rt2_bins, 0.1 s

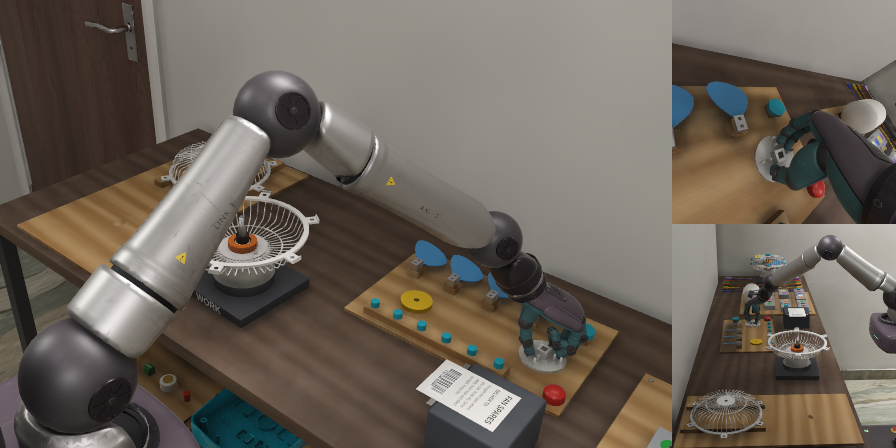R 664 -263 28, 0 0 -100, 68 -73 0, 31, tips 15 24 125, 24 70 126, 6 69 126, -10 41 66, -21 39 60. Base. Camera -205 -542 751, 67 53 -52, 64 -77 3

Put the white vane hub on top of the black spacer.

0 128 128 128 128 128 128 199 128 130 128 128 126 128 128 126 128 128 128 128 128 128 128 128 128 128
